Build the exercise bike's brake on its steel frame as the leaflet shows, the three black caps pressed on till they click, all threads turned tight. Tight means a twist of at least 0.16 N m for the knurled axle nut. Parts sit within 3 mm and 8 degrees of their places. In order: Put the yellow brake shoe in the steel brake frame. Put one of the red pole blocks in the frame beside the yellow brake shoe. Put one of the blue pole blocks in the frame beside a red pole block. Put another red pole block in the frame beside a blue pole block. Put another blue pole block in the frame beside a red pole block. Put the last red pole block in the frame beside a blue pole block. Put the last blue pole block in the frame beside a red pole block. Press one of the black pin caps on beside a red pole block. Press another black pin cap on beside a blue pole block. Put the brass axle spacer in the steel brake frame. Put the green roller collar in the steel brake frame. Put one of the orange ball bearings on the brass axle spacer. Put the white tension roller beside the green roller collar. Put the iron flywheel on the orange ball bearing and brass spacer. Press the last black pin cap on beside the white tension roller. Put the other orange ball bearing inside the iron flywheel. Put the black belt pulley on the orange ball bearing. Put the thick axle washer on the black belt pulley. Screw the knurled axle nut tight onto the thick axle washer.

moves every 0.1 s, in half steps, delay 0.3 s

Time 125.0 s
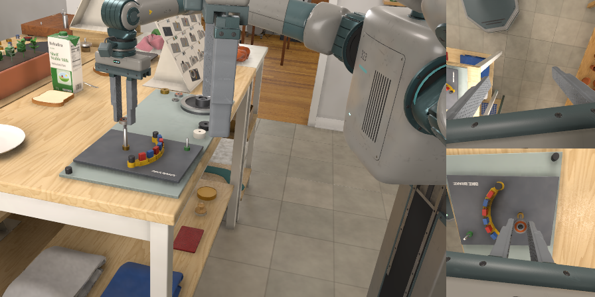C527 R445618507500600500407501538028e497545575 L501557386500600500510500400128e547505316

R500514500496500493500
R500512502496500493500
R500510502
R502508502
R504506501500500502500
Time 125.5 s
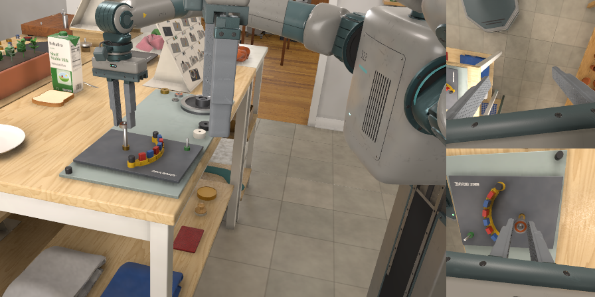C527 R445620507506600498408506538028e496547573 L501557386500600500510500400128e547505316

R504506501504500507500
R502504502505500513500
R502504500505500515500
R502500500505500511500
R502500500
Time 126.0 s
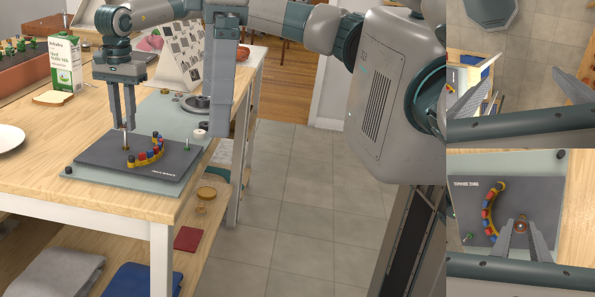C527 R445622507506600498408506538028e496548573 L501557386500600500510500400128e547505316

hold
hold
R502514500e497500495
R502530502
R502544502
R502550502
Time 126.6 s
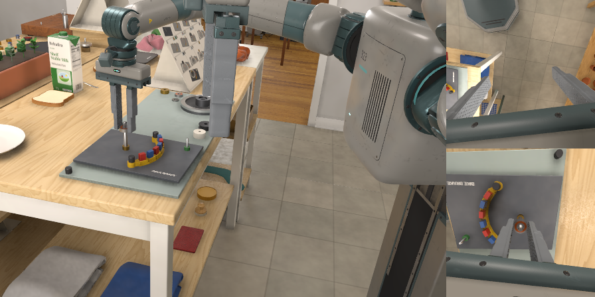C527 R445623507500600500407500538028e497548574 L501557386500600500510500400128e547505316

R502548500
R502542502
R502526500
hold
hold
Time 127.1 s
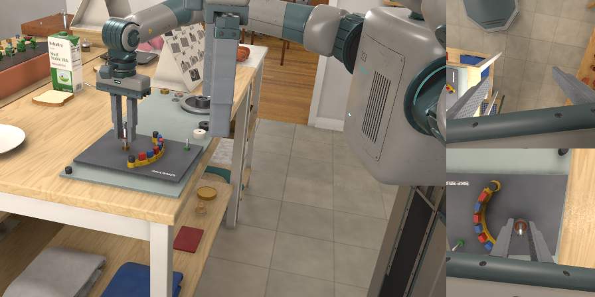C527 R445631507500600500407500538028e496551574 L501557386500600500510500400128e547505316

hold
hold
R502500502500500500519
hold
hold
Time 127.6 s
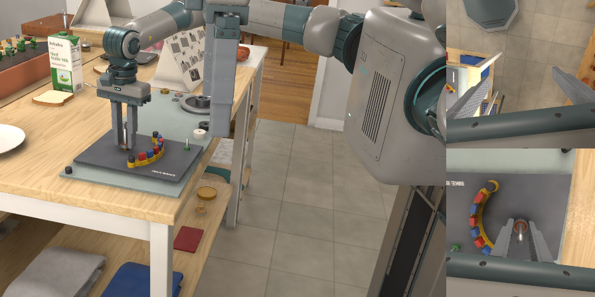C527 R445634507500600500407500538028e496552574 L501557386500600500510500400128e547505316

hold
R502492500
R502470500
R502442500
R502406500
R509384504
